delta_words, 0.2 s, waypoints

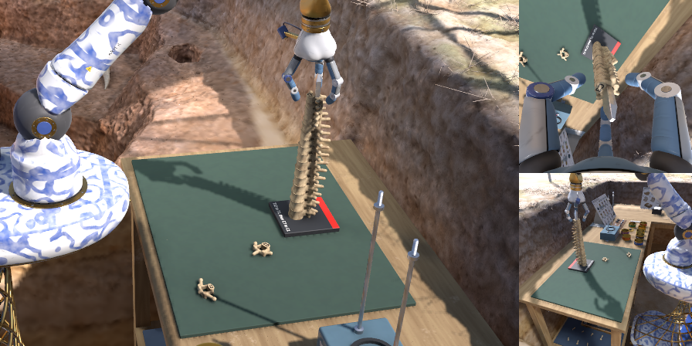R 166 768 1622, 8 100 3, 95 -9 30, 66, tips 0 -41 146, 35 21 146, -36 21 147. Base. Camera 1110, 3 52 86, 100 -6 0

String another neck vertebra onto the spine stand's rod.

R left 16 up 12 near 5 open 1t500500500i500500500m500500500 B500500500
